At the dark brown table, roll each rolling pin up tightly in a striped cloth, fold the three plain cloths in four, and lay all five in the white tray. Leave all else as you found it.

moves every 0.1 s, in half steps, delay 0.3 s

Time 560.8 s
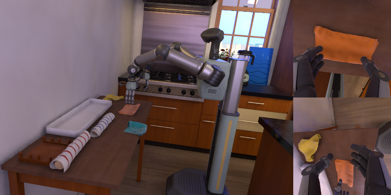C516 R498603702474597498596525485046t500467645i523531647m500531647r477531647e575510744 L481616637500600500508500600099t500559645i523443647m500442647r477443647e531517585

R503498496
hold
R502498498
hold
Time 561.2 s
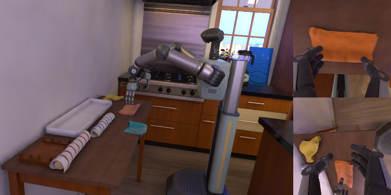C516 R500603703474596499595526485046t500467645i523531647m500531647r477531647e576510745 L482617638500600500515500599099t500559645i523443647m500442647r477443647e531517586

hold
R500496498
L501498496
hold
R503498496
hold
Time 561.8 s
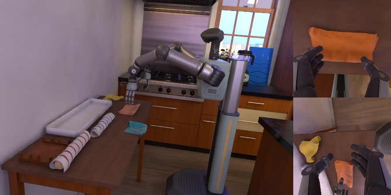C516 R499602703474597499595526485046t500467645i523531647m500531647r477531647e576510745 L481617638500600500514500599099t500559645i523443647m500442647r477443647e531517586

L502508498
L502528500
L502540500
L500542500
L500536500
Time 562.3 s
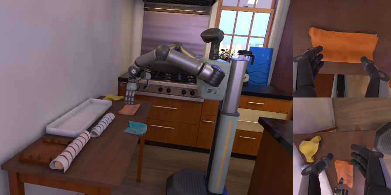C516 R499602703474596499595526485046t500467645i523531647m500531647r477531647e576510745 L481618638500600500514500599099t500560645i523443647m500442647r477443647e530519586

R502498498 L502530500
L502524498
L502522498
L502518498e494526499
